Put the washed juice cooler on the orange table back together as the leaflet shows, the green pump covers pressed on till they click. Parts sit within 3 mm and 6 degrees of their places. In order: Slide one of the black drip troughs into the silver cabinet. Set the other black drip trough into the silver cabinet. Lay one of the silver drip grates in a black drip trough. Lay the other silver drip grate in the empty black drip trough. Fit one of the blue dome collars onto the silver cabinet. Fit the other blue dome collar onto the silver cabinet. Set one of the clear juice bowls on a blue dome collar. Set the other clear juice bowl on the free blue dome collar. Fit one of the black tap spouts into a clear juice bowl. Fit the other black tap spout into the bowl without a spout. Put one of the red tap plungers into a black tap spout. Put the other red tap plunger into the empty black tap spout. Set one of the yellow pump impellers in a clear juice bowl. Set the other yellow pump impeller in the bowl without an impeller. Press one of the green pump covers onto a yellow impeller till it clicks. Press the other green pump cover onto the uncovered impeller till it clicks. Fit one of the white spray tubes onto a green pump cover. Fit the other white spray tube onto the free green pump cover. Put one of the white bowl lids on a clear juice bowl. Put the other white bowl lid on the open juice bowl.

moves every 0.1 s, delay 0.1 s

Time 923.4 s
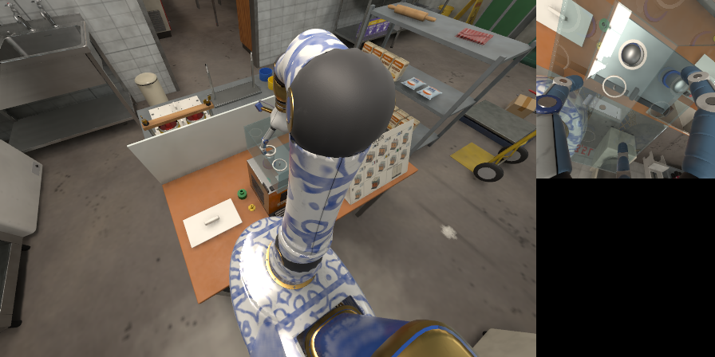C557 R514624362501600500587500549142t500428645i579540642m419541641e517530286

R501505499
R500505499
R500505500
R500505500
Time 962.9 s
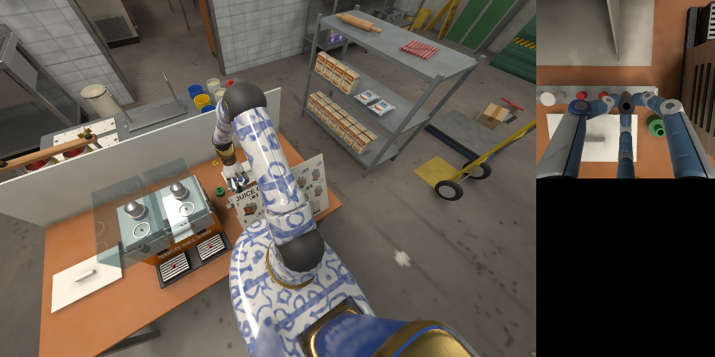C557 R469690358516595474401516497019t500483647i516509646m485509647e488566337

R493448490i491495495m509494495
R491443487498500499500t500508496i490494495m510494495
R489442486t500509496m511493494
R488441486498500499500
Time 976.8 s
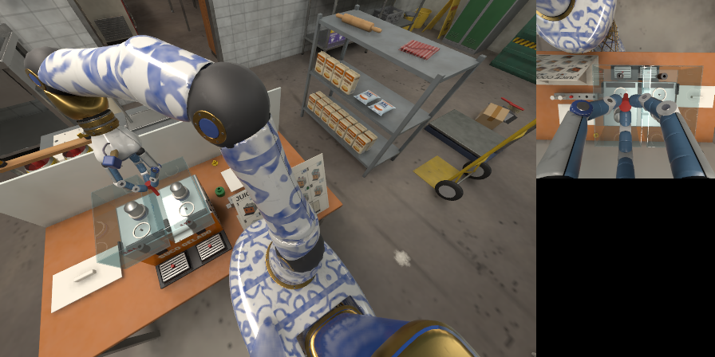C557 R423604308518595473402518497013t500485646i512507646m487507646e490538297

R460515460
R463526463498500499500
R468536468498500499500
R476545477498501500500
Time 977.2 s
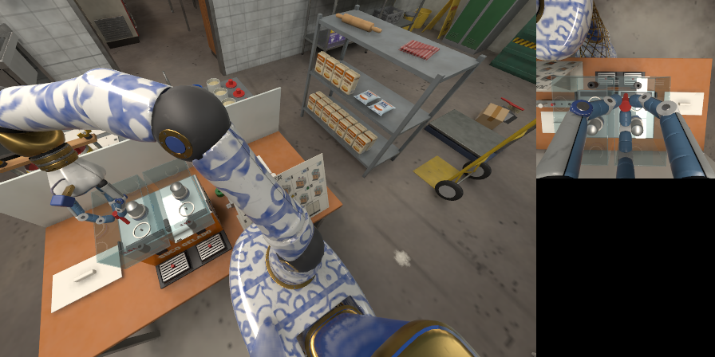C557 R407612292520593470402520496013t500485646i512507646m487507646e476544297

R485548486498501501500
R493540494
R497529498499500500500
R499516500
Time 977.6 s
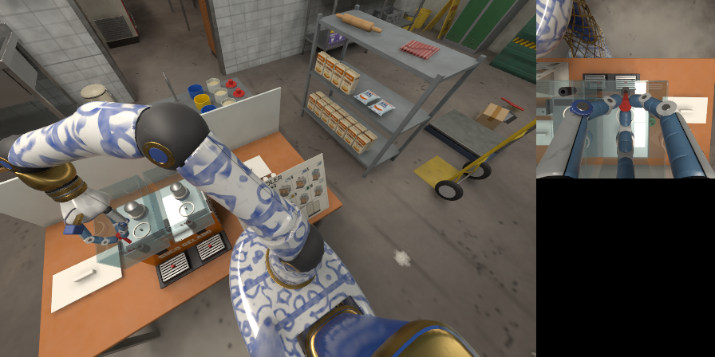C557 R401630286520593468402520496013t500485646i512507646m487507646e468551298

hold
hold
hold
hold
hold
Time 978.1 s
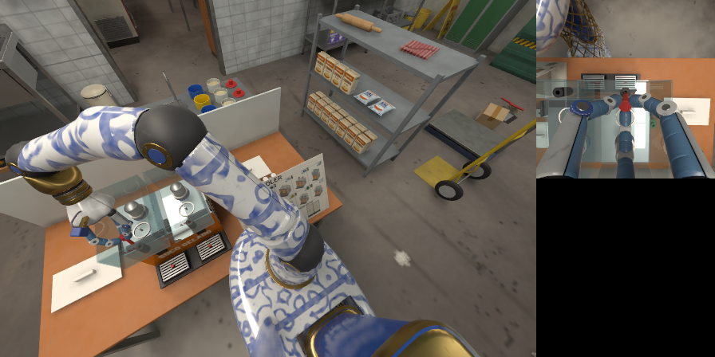C557 R401633286520593468402520496013t500485646i512507646m487507646e466552298

R501505499i491494495m510495495
R501511499
R500513500499500499500
R500512500
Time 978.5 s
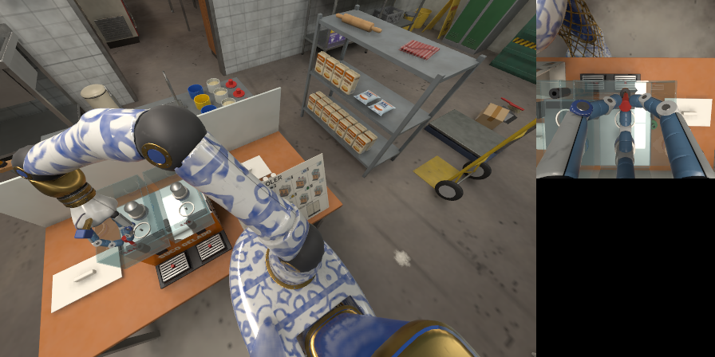C557 R401636286520592468402520496013t500485646i512507646m487507646e466553299

R500509500
R501505500
R501503500
R500503500
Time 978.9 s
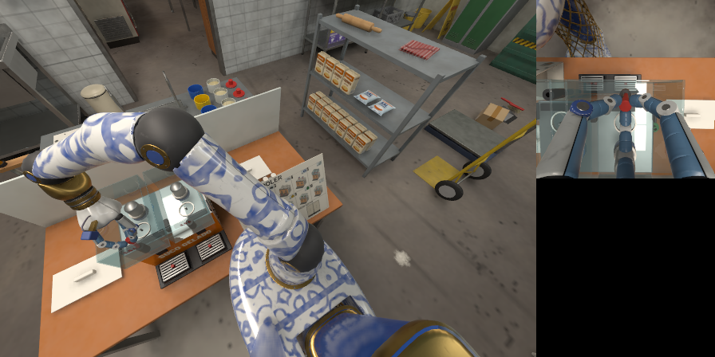C557 R401639286521592467402521496013t500485646i512507646m487507646e465554299

R499502500500500499500
R499500501
R499499502
R500500502501500501500
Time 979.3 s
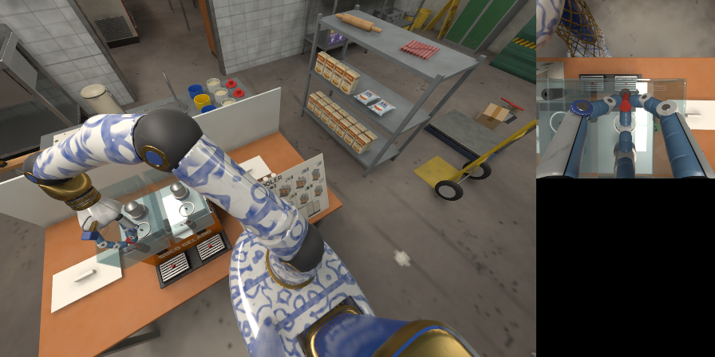C557 R401640286522592467402522496013t500485646i512507646m487507646e464555300

R501501499503500503500
R502500496506500504500
R504500494508500504500
R504501494508500504500
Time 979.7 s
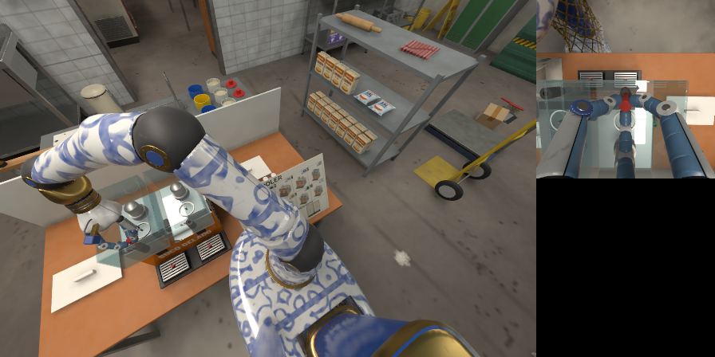C557 R402641285518595473402518497013t500485646i512507646m487507646e466552298

R502505497506500503500
R501509499503500502500
R501511499
R501511499501500501500
